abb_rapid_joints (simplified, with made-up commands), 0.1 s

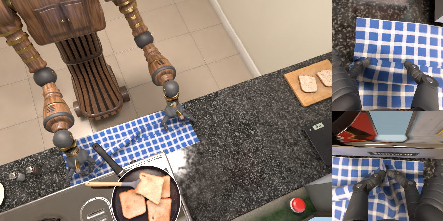R joints 26 -9 77 -3 -74 86, 709 -140 38, 49 10 -86, 12 -99 -5, 1, tips 0 -13 145, 23 100 131, 0 6 147, -23 96 135. L joints 15 15 90 16 -75 90, 642 332 20, 50 -2 -87, 0 -100 3, 80, tips 0 49 145, 23 -102 129, 0 -48 147, -23 -102 129. Torso joints 828. Camera 976 55 1257, -32 20 -93, 37 93 7
T_ROB_R: MoveAbsJ [26.3,-9.0,77.5,-3.1,-74.0,85.8], v10, fine, tool0;
T_ROB_R: g_MoveTo 0.9;
T_ROB_R: Set_thumb [0.0,-13.1,145.1];
T_ROB_R: Set_index [23.0,100.4,130.8];
T_ROB_R: Set_middle [0.0,5.5,146.8];
T_ROB_R: Set_ring [-23.0,96.3,134.5];
T_ROB_L: MoveAbsJ [14.6,15.0,90.3,16.4,-75.1,90.5], v10, fine, tool0;
T_ROB_L: g_MoveTo 79.7;
T_ROB_L: Set_thumb [0.0,49.4,145.1];
T_ROB_L: Set_index [23.0,-102.3,129.4];
T_ROB_L: Set_middle [0.0,-48.0,146.7];
T_ROB_L: Set_ring [-23.0,-102.4,129.3];
Set_torso [828.4];

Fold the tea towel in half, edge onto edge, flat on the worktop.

T_ROB_R: MoveAbsJ [26.3,-9.0,77.4,-3.1,-74.0,85.8], v10, fine, tool0;
T_ROB_R: g_MoveTo 0.0;
T_ROB_R: Set_thumb [0.0,-12.1,144.8];
T_ROB_R: Set_index [23.0,99.9,131.3];
T_ROB_R: Set_middle [0.0,4.1,146.0];
T_ROB_R: Set_ring [-23.0,100.7,130.1];
T_ROB_L: MoveAbsJ [14.7,15.0,90.1,16.4,-74.9,90.5], v10, fine, tool0;
T_ROB_L: g_MoveTo 80.2;
T_ROB_L: Set_thumb [0.0,49.3,145.0];
T_ROB_L: Set_index [23.0,-102.3,129.3];
T_ROB_L: Set_middle [0.0,-47.7,146.8];
T_ROB_L: Set_ring [-23.0,-102.3,129.4];
